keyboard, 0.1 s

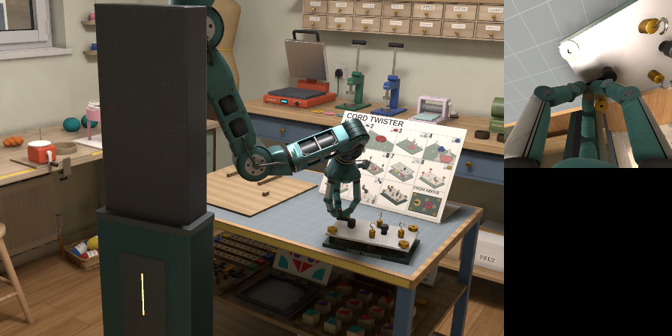R 254 571 1480, 0 100 -2, 12 -2 -99, 10, tips 0 -12 152, 11 6 152, -13 7 152. Base. Camera 651, 1 29 96, 100 -2 0

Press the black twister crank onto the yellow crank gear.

> thumb 0 -1 1 index 1 1 0 middle -1 1 0
